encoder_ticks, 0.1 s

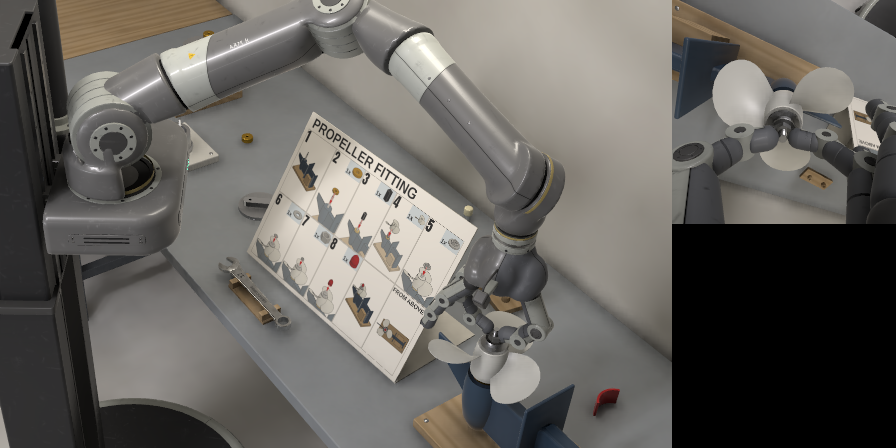R joints -13 63 -70 80 32 92 131, 641 -268 227, 0 0 -100, -81 59 0, 9, tips 0 -18 159, 30 95 176, 0 14 161, -30 95 176. Torso joints 823. Base. Camera 318 -1370 1308, 6 78 -62, 100 -3 5
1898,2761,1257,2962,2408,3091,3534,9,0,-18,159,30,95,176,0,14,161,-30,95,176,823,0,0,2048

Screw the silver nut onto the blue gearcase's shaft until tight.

1886,2807,1199,2956,2440,3150,3764,0,0,-16,157,30,95,176,0,10,158,-30,95,176,823,0,0,2048
